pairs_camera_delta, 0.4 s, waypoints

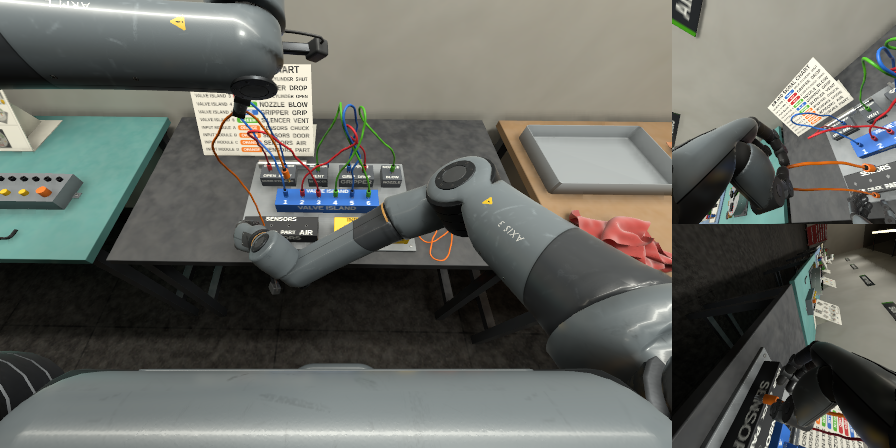R -199 34 714, 14 -13 98, -98 -14 12, 24, tips 16 27 124, 25 67 124, 6 67 125, -14 68 121. L -167 -193 448, -32 59 74, 33 80 -50, 0, tips 18 -38 108, 24 -52 109, 6 -45 63, -14 -43 56. Base. Head 0 57. Camera 714, 0 -54 -84

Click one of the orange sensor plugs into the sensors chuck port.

R: position x=+3 y=-2 z=+16 rotation rx=-0.5 ry=-2.3 rz=+2.2 grip=-1 thumb thumb_x=+1 thumb_y=-1 thumb_z=-1 index index_x=+0 index_y=+0 index_z=+0 middle middle_x=+0 middle_y=+0 middle_z=+1 ring ring_x=+0 ring_y=+0 ring_z=+0 | L: position x=+0 y=+0 z=+0 grip=+1 thumb thumb_x=+0 thumb_y=-6 thumb_z=-3 index index_x=-1 index_y=+5 index_z=-3 middle middle_x=+0 middle_y=+0 middle_z=+0 ring ring_x=+0 ring_y=+0 ring_z=+0 | base forward=+0 left=+0 turn_left=+0.0
